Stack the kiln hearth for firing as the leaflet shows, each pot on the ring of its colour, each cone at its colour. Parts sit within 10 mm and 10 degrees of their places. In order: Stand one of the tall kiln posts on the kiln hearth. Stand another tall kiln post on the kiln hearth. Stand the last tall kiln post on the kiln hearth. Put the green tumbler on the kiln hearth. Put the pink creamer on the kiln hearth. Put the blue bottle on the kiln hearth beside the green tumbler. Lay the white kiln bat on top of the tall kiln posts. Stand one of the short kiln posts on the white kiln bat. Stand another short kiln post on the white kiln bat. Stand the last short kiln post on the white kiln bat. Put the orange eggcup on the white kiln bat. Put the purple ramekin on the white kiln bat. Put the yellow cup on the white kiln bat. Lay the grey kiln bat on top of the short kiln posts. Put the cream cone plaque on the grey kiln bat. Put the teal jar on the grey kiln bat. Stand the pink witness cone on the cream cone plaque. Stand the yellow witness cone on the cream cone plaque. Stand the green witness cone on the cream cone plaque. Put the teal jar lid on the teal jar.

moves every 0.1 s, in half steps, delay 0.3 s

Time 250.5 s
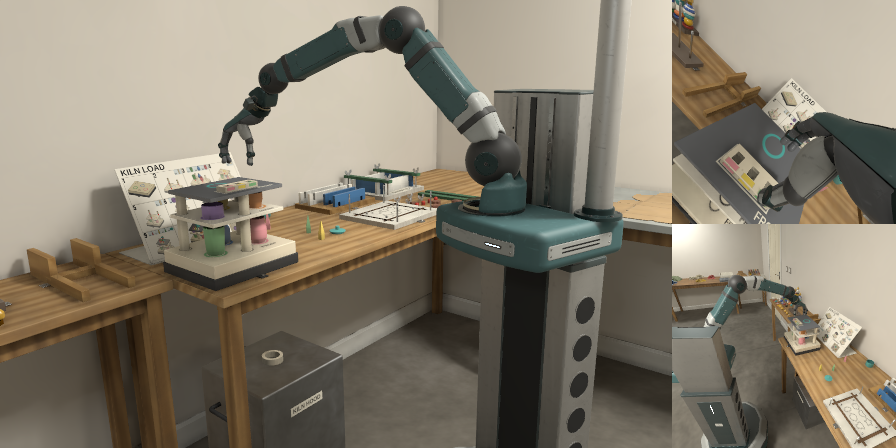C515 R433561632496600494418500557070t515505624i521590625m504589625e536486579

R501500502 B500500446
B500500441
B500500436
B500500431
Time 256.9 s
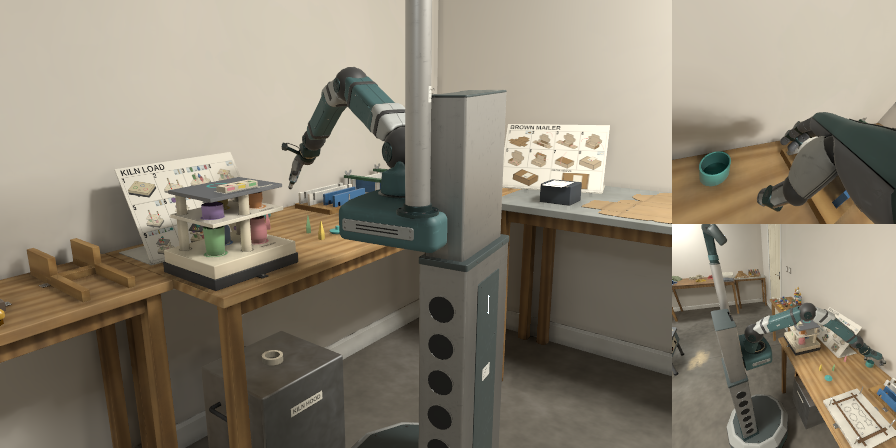C515 R452605776460591512501488599070t515505624i521590625m504589625e510516672

R428534505503498510500
R450524503502498508500
R474512502
R491504500
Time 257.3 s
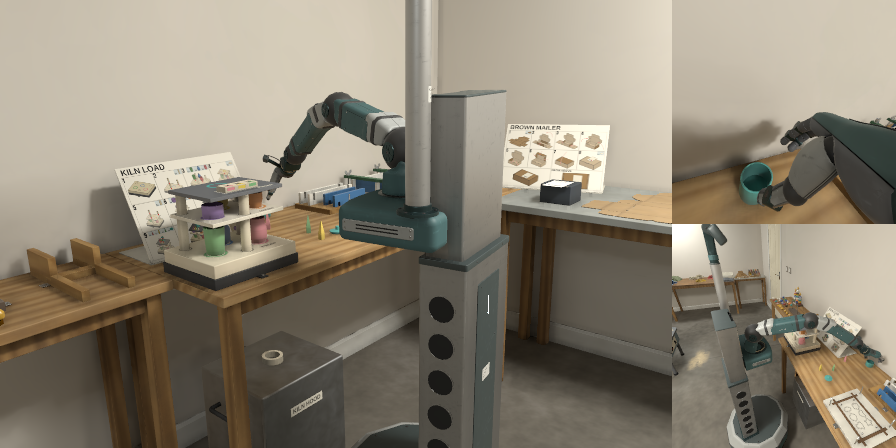C515 R432615777452587511499487599070t515505624i521590625m504589625e501533674

hold
hold
hold
R501530502
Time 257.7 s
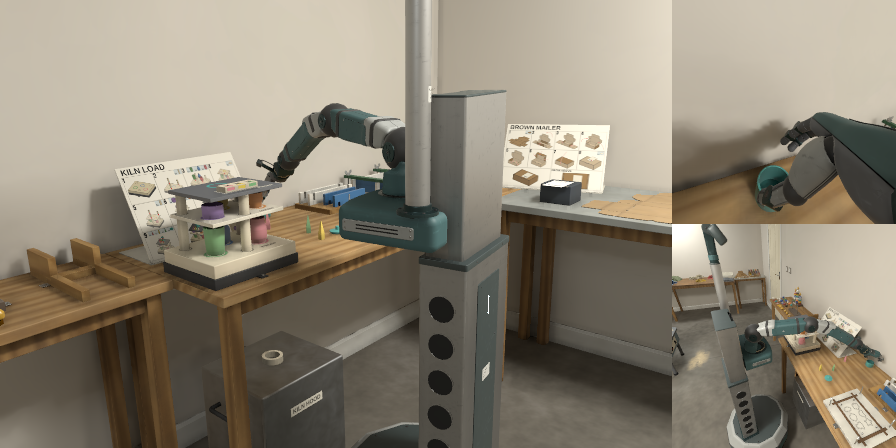C515 R427617778450586511499486599070t515505624i521590625m504589625e498541674

R501558502
R500560500
R500542500
R500520500
hold
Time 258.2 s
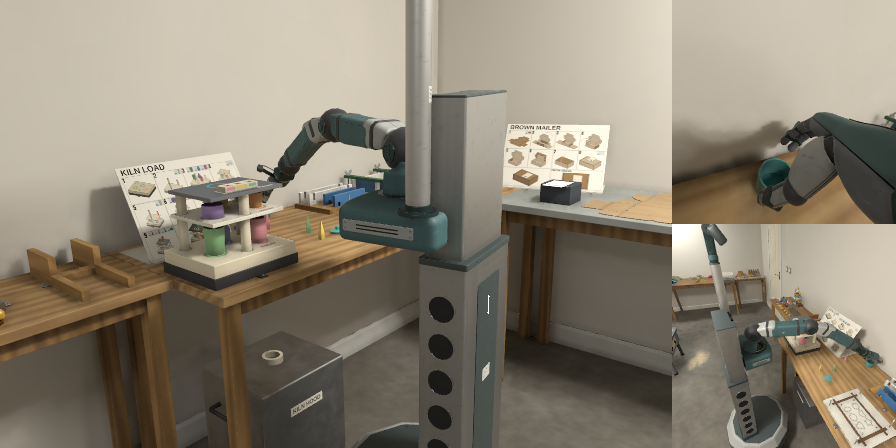C515 R427623778450586511499486599070t515505624i521590625m504589625e497546675

hold
R502500499
hold
hold
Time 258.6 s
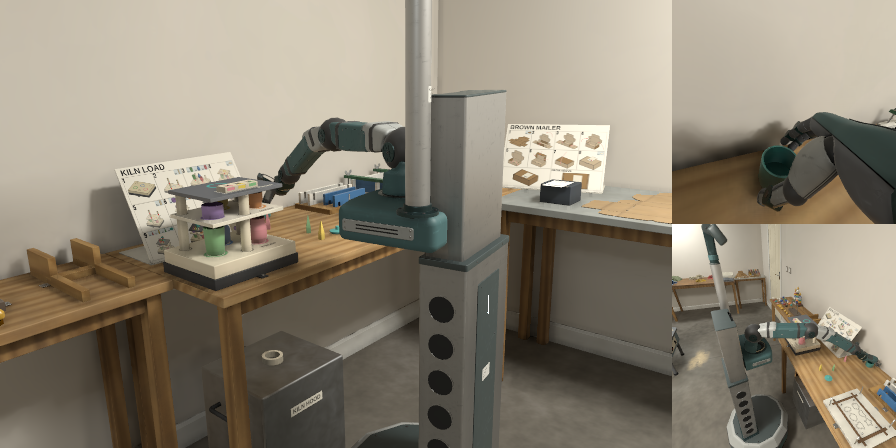C515 R427629778450586511499486599070t515505624i521590625m504589625e497551675

hold
Rt501506500i500494500m500495500
hold
Rt500506500i500494500m500495500
Rt500505500i500494500m500495500
Rt500504500i500495500m500495500
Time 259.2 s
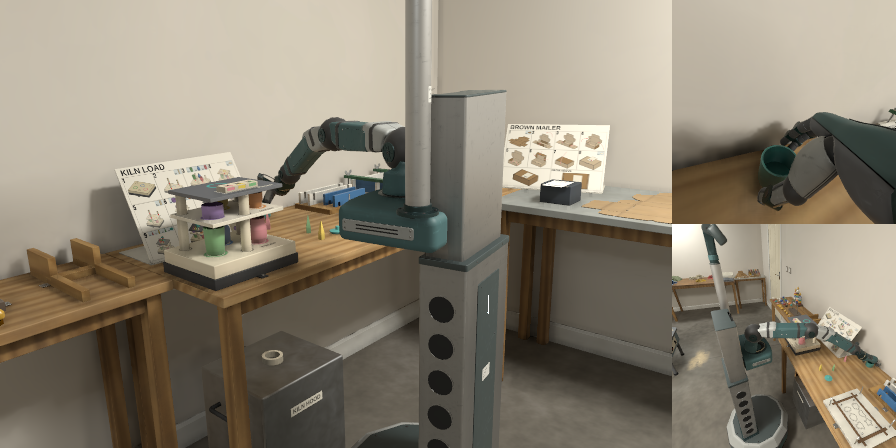C515 R427629778450586512499486599065t515507624i521587625m504587625e497551675

Rt500504500i500495500m500495500
Rt500504500i500495500m500495500
Rt500499500i499500500m500495500
Ri500501500m500495500
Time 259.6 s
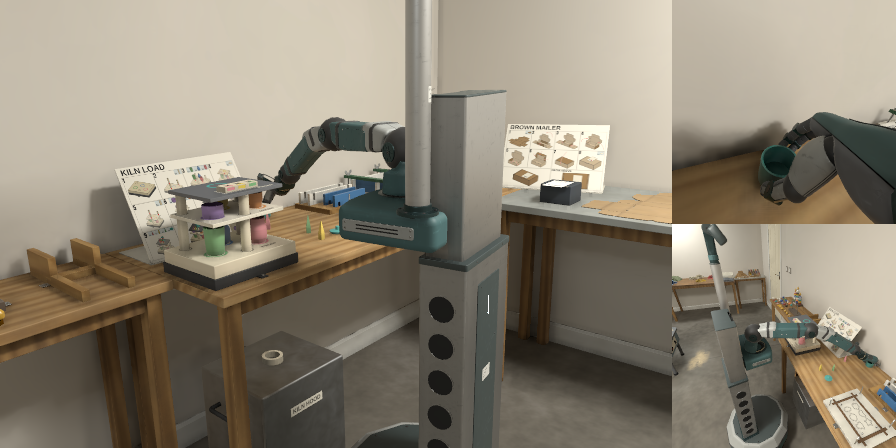C515 R427629778450586512499486599052t515513624i521580625m504581625e497551675

Rm500495500
Rt500504500i500498500m500501500
Rt500510500i500495500m500501500
Rt500512499i500493499m500500499
Rt500509499m500497499
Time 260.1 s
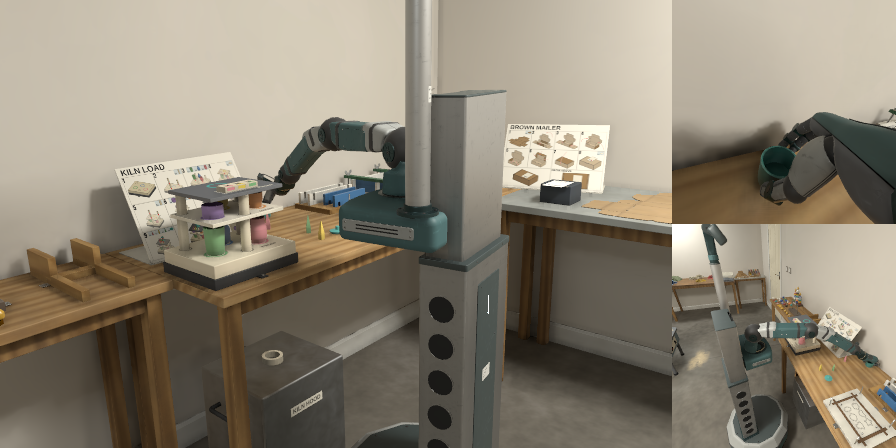C515 R427629778450586512499486599051t515512624i521580625m504575625e497551675

Rt500509499i499493499m500495499
hold
hold
R499464498
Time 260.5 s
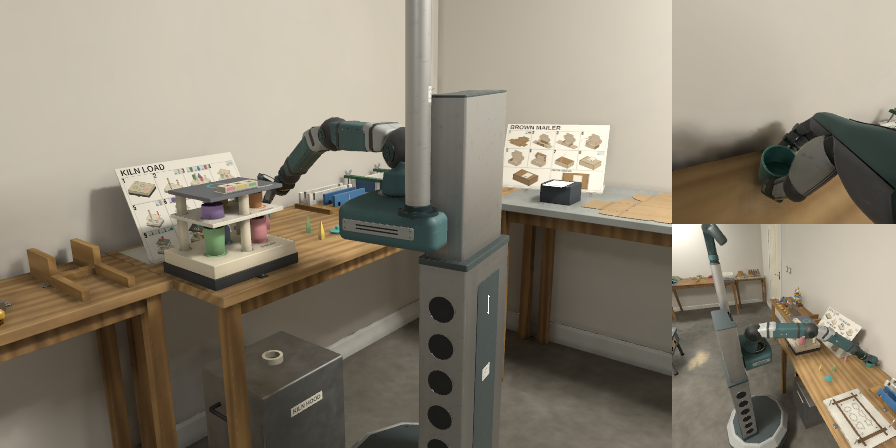C515 R427629778450586511499486599047t515515624i521578625m504577625e497551675

R500428491
R503412467500498500500
R508418440
R510428423500496500500
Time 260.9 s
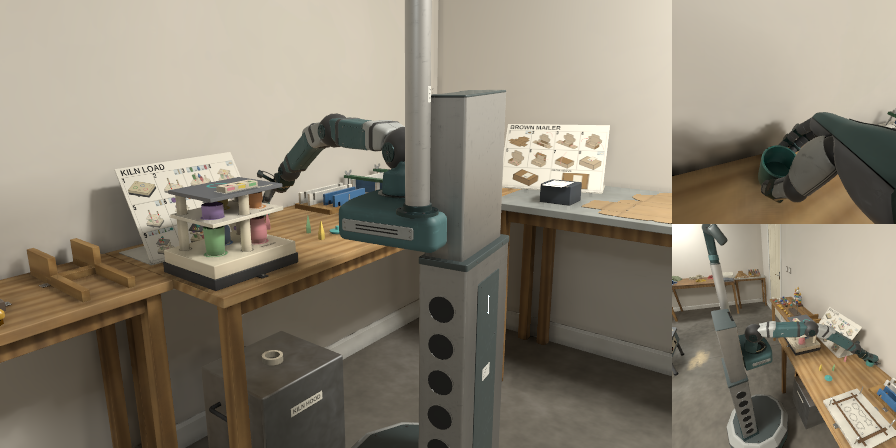C515 R427624778450586512499486599047t515515625i521577625m504576625e497548675

R510436412500494500500
R508438409499494498500
R508438409497494499500
R508438409497494499500
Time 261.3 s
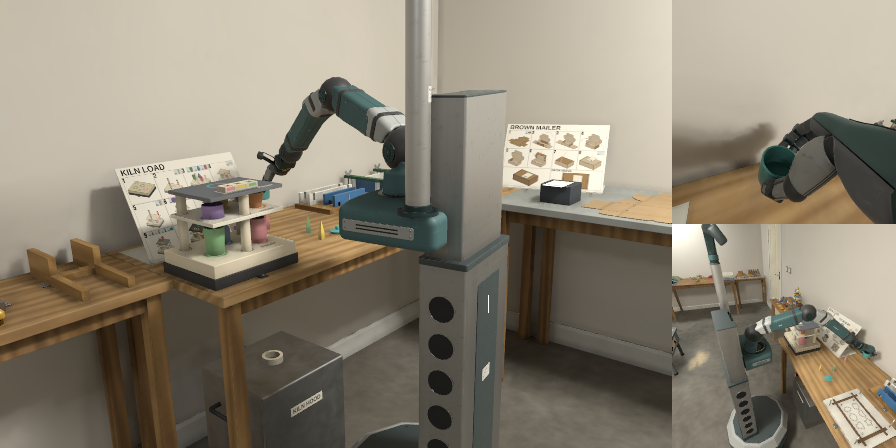C515 R429607764449585511497485599047t515515625i521577625m504576625e499523669

R507440407499492498500
R508440409499492498500
R506438410499492498500
R505440408497492499500
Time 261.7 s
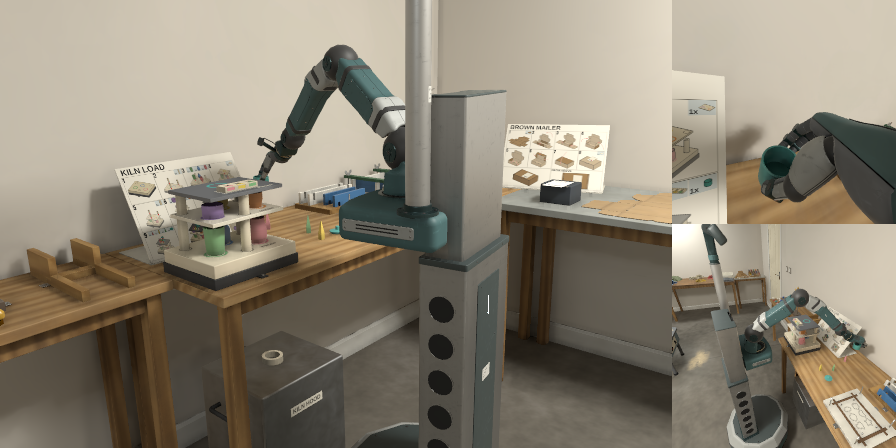C515 R432593744449585508492486599047t515515625i521577625m504576625e503502657

R504442406497490499500
R501444405500490500500
R498446403500488500500
R494452400499486498500
